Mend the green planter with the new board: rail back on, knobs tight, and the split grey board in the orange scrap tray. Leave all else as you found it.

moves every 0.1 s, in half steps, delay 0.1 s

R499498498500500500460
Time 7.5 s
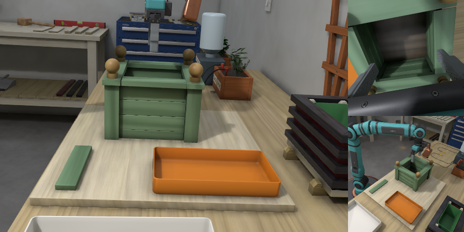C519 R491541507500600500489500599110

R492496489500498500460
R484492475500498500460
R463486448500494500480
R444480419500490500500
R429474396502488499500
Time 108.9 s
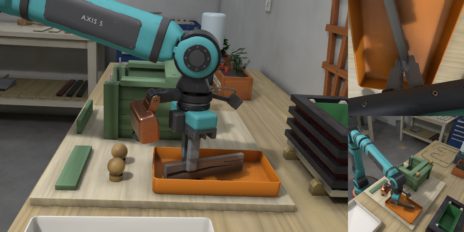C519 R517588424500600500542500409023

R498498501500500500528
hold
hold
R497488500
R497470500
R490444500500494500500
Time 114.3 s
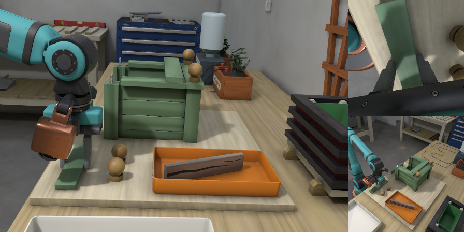C519 R457594431500600500600500505039

R497390500
R499366498
R497356500
R498352501
R501352504500498500500
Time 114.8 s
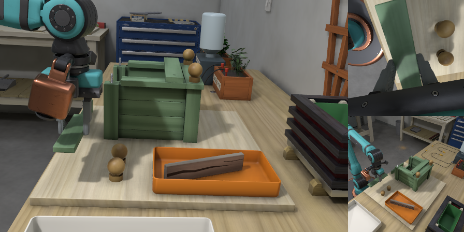C519 R457572431500600500600500505039

R506358515500492500500
R518368531500484500500
R535394556500472500500
R553424580500460500500
R567456602500450500500
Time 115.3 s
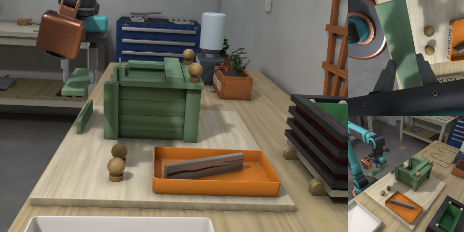C519 R460547436500600499599500514039

R574480615503444500500
R578496621503440500500
R581504624503438500500
R581508624502438499500
R578510621502440499500
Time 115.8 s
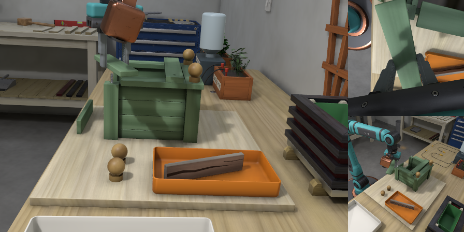C519 R477544459500600500585501553039

R566518605502448499500
R552526583502460499500
R532538553502474499500
R516544528
R506544511
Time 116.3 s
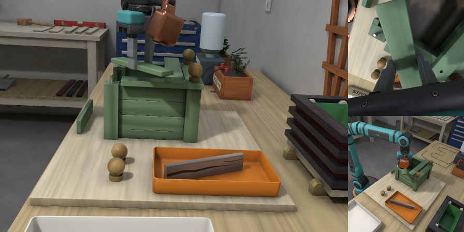C519 R487549474500600500569500573039

R501536504
R498524501
hold
hold
hold
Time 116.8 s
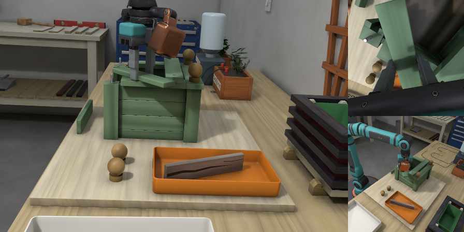C519 R487555475500600500568500574039

hold
R499498498500500500513
hold
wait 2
R497496500
R497482500
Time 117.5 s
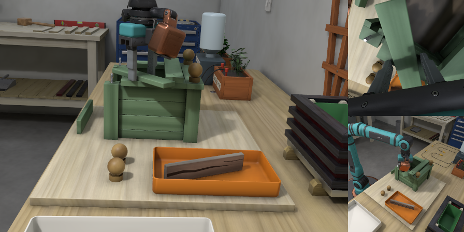C519 R487555475500600500568500574052

R499468498502500499500
R498456491508500491500
R500454483520500483500
R499464466539500466500
R498480451556500451500
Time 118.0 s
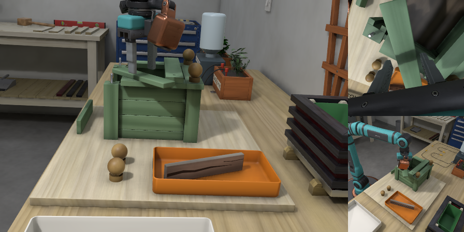C519 R487549473507599508567489573052

R500494443570500437500
R501502444577500430500
R502508453577502430500
R502510463576504431500
R504512472571504434500
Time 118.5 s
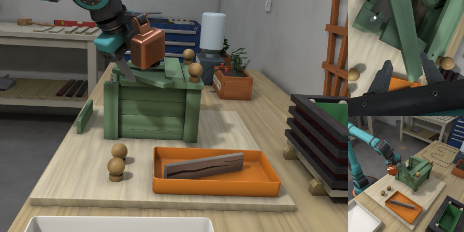C519 R487549465541578548552437558052

R503514478569504436500
R501516482568504437500
R499516486567504440500
R499514488562504443500
R500510490551504454500
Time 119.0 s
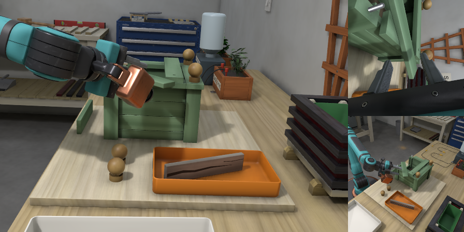C519 R488552462563527572518404520052

R500506490536504465500
R500502493522504479500
hold
hold
R497496500
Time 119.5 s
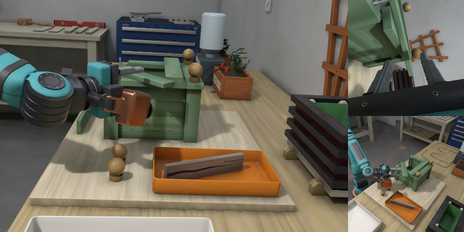C519 R488554461568500574500400500052

hold
hold
R504498509500500500480
R513498518
R523498528
R527498532
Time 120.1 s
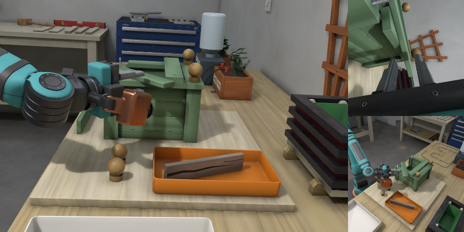C519 R489554462568500573500400500032

R526498531
R519498526
R512498516
R504498509
hold
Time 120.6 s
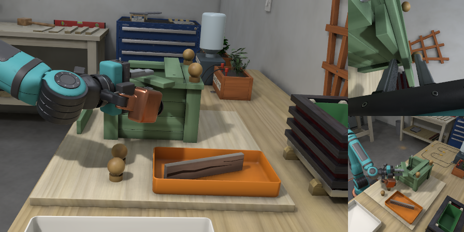C519 R494554467568500573500400500032

hold
hold
hold
R497498500500500500468
hold
hold
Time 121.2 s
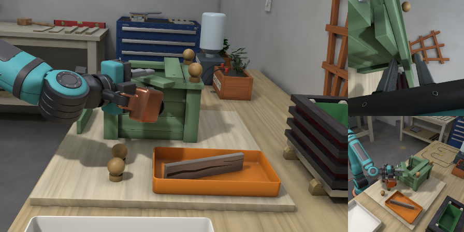C519 R494554467568500573500400500019

hold
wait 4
R499478498
R498456501498500501500
R492430509487506512500
R483418518476514525500
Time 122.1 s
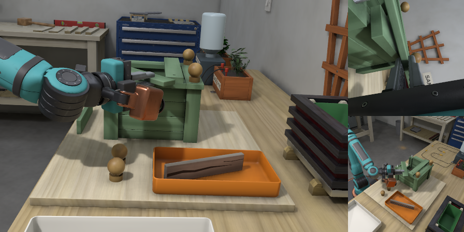C519 R494552467568500573500400500011

R475428524470520533500
R473448520466524535500
R473468520466526535500
R474476519466526535500
R473478520469524536500
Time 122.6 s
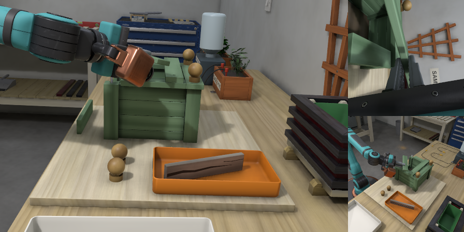C519 R490540472573530562523405518011

R472480519470524537500
R472484519473524540500
R470484517471526542500
R469486518472526543500
R461488524469532556500
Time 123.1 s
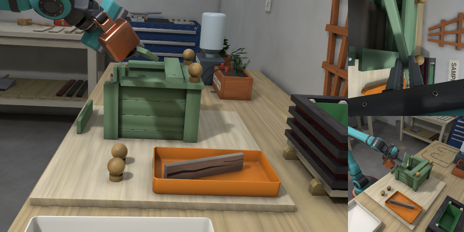C519 R484537476569559542551419530011

R452490533466538571500
R443502540464546585500
R438518547465552594500
R438542551471552594500
R441560554477548590500
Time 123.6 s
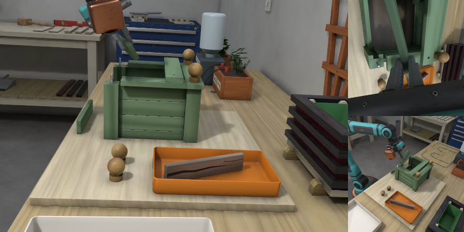C519 R476537483544589515585454526011

R453566548485538574500
R467560532491526552500
R480544517
R488526507
R494512502
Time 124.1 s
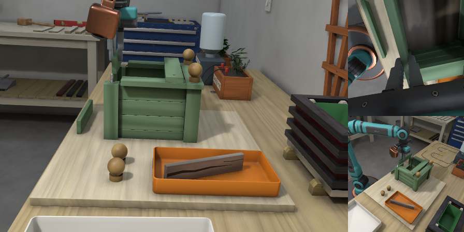C519 R469548491503600500600497505011

hold
hold
hold
R497500500
R497506500
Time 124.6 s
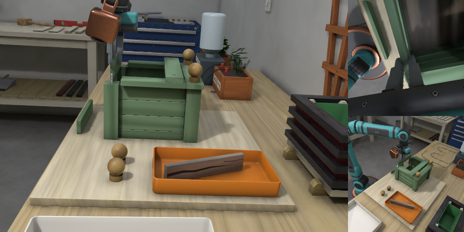C519 R468550491500600500600500505011

R497514500
R497520500
R499520498
R499514498
hold
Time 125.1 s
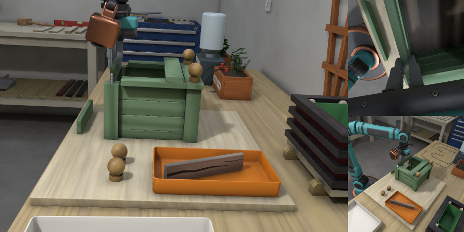C519 R468553491500600500600500505011

hold
R497500500
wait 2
R497514500
R499532498501500502500
R499556498
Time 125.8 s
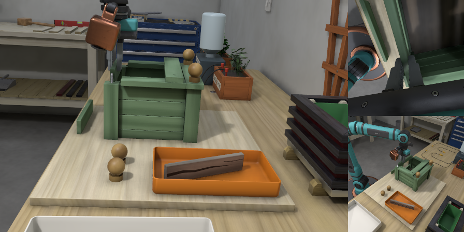C519 R468555491500600500600500505011

R499570498
R497576500
R497570500
R497556500
R497540500
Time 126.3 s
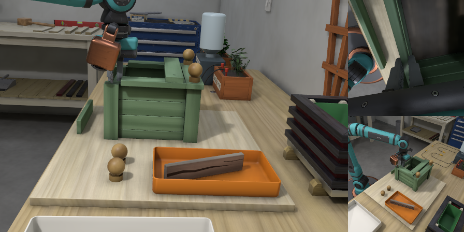C519 R468567492500600500600500505011

R499524498
hold
hold
hold
R497498500500500500540
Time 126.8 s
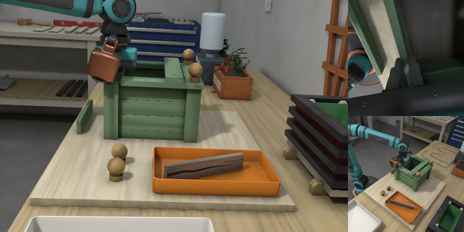C519 R468573491500600500600500505011

R497498500500500500540
R497498500500500500540
R499498498500500500522
hold
hold
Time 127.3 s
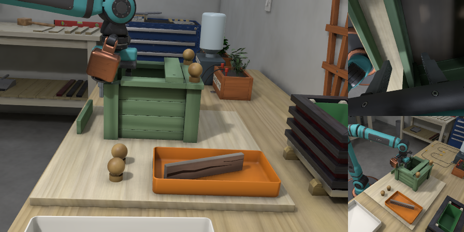C519 R468573491499600500600501505056

R497496500
R497482500
R494466499
R486454498
R472452496
R446470495
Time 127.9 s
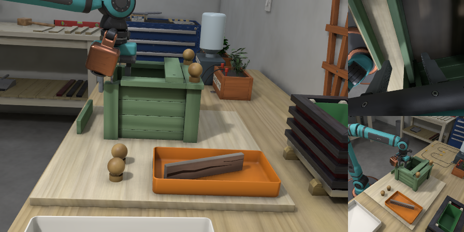C519 R467568491499600500600501505056

R421492494
R404514492
R401524492
R420524493
R441520494
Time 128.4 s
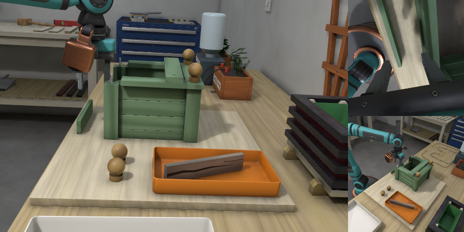C519 R452568491500600500600500505056

R465512496
hold
hold
hold
hold
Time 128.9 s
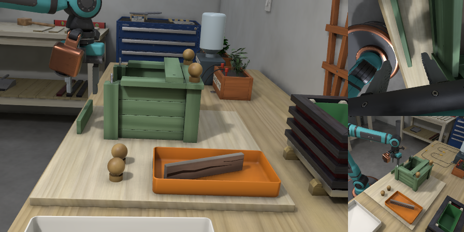C519 R447571490499600500600501505056

R497498500
R497500500500500500474
R497512500
R497528500
R497556500
R498578501
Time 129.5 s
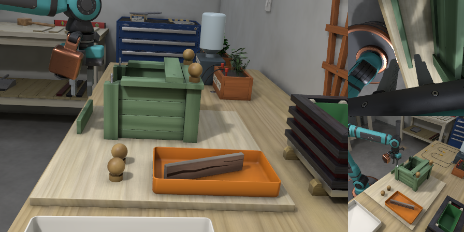C519 R446573490499600500600501505030

R498586501
R498580501
R497564500500500497500
R497546500
R499526498
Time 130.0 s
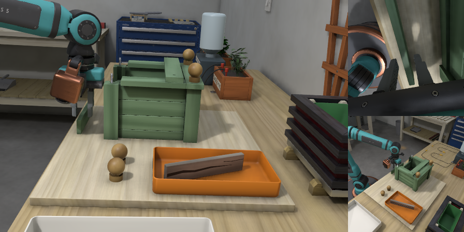C519 R446588490500600500600500505030

R499514498500500500500
R499504498
hold
hold
R497498500500500500470
hold
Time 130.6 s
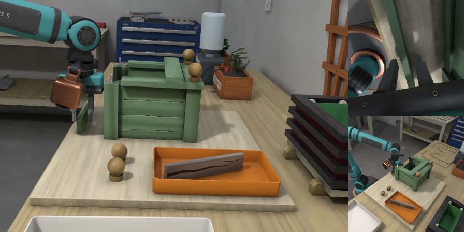C519 R446591490500600500600500505030

hold
hold
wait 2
R500480500
R500456500
R500418500
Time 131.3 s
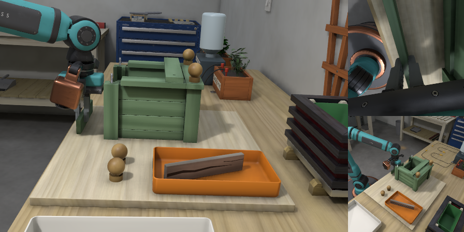C519 R446590490500600500600500505011

R497386500
R497364500
R497352500
R497352500
R500358500
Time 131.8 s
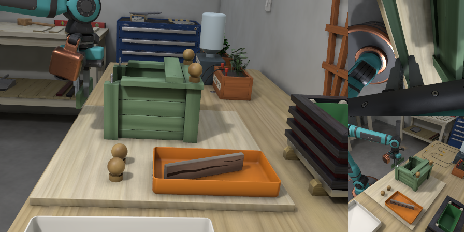C519 R446570490500600500600500505011

R510380500
R528410501
R562446503
R591476504
R604496505
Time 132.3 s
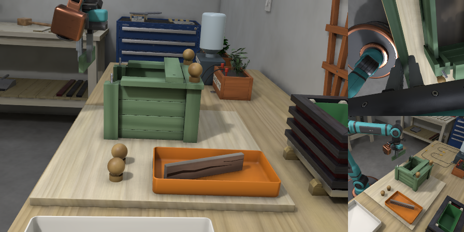C519 R450549491500600500600500505011

R598508504
R571516502
R543522500
R520518500
hold
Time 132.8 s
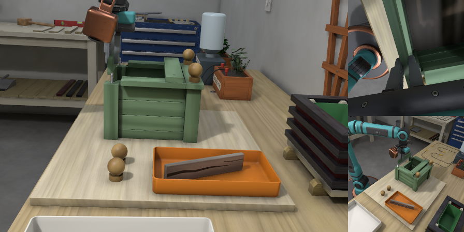C519 R467550491499600500600501505011

hold
hold
hold
R497506500
R497514500
R497522500
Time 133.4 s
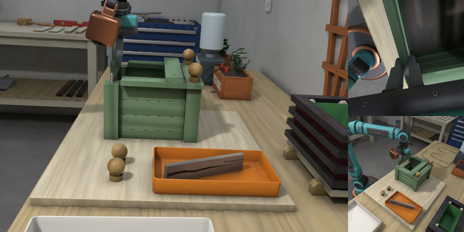C519 R468552491500600500600500505011

R499522498
R499516498
hold
hold
hold
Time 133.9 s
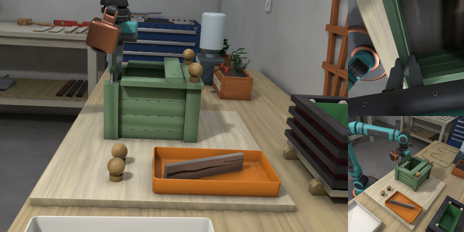C519 R468556491500600500600500505011

hold
R497510500
R497524500
R497536500
R497540500
R499536498
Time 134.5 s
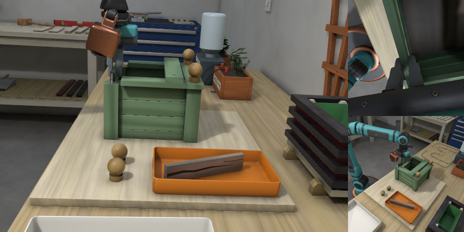C519 R468560491500600500600500505011

R499528498
hold
R497508500
hold
hold
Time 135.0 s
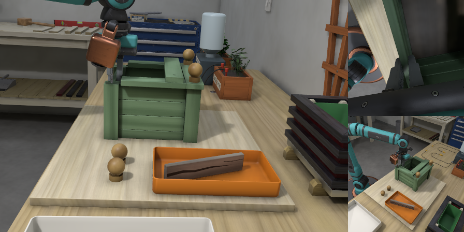C519 R468564491500600500600500505011

R500500500500500500540
R499500498500500500540
R499498498500500500533
hold
hold
